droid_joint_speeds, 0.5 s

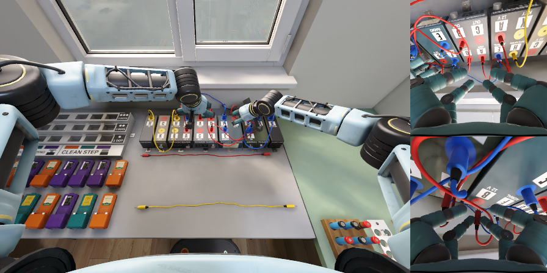R joints 78 38 -99 76 74 -36 -74, 651 -155 97, 51 29 -81, -50 86 0, 32, tips 19 -24 109, 19 24 109, -19 9 131, -19 -15 133. L joints 101 21 -110 92 72 -60 -21, 576 26 197, 47 -9 -88, 17 98 -1, 32, tips 19 24 109, 19 -24 109, -19 -16 131, -19 16 131. Torso joints 724. Base. Head 0 53. Camera 129 -1 636, 60 0 -80, 0 -100 0

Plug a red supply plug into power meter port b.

[-0.01, 0.01, -0.02, 0.03, -0.11, 0.04, 0.08, 0.72, 0.000, 0.000, 0.000, 0.000, 0.000, 0.000, 0.000, 0.000, 0.000, 0.000, 0.000, 0.000, 0.00, 0.00, 0.00, 0.00, 0.00, 0.00, 0.00, 0.71, 0.000, 0.000, 0.000, 0.000, 0.000, 0.000, 0.000, 0.000, 0.000, 0.000, 0.000, 0.000, 0.000, 0.000, 0.000, 0.000, 0.00, 0.00]
